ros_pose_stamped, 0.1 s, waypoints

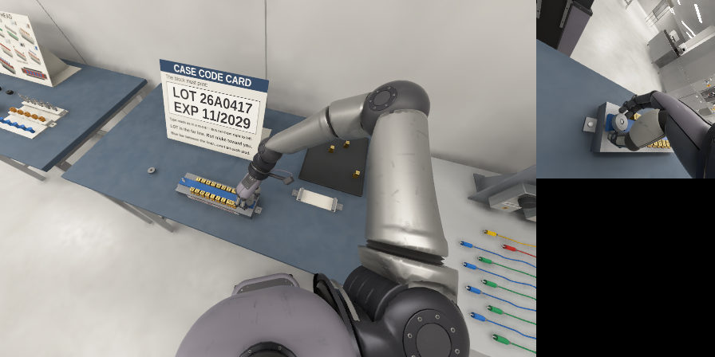R 393 -4 57, 0 0 -100, -49 87 0, 33, tips 13 17 104, 21 63 105, 5 63 105, -8 33 55. Base. Head -10 59. Camera 118 -14 647, 51 -9 -86, -18 -98 0
pose: {position: {x: 0.3930, y: -0.0035, z: 0.0573}, orientation: {x: 0.253, y: -0.968, z: 0.001, w: 0.001}}
gripper: {position: 0.0329}
thumb: {thumb_x: 0.0128, thumb_y: 0.0170, thumb_z: 0.1041}
index: {index_x: 0.0205, index_y: 0.0626, index_z: 0.1048}
middle: {middle_x: 0.0052, middle_y: 0.0626, middle_z: 0.1048}
ring: {ring_x: -0.0084, ring_y: 0.0334, ring_z: 0.0553}
base: {forward: 0.0000, left: 0.0000, turn_left: 0.000}
head: {pan: -0.181, tilt: 1.027}

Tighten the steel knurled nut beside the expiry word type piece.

pose: {position: {x: 0.3930, y: -0.0035, z: 0.0573}, orientation: {x: 0.369, y: -0.930, z: 0.005, w: 0.003}}
gripper: {position: 0.0244}
thumb: {thumb_x: 0.0128, thumb_y: 0.0211, thumb_z: 0.1041}
index: {index_x: 0.0195, index_y: 0.0536, index_z: 0.1048}
middle: {middle_x: 0.0052, middle_y: 0.0586, middle_z: 0.1048}
ring: {ring_x: -0.0083, ring_y: 0.0334, ring_z: 0.0554}
base: {forward: 0.0002, left: 0.0000, turn_left: 0.000}
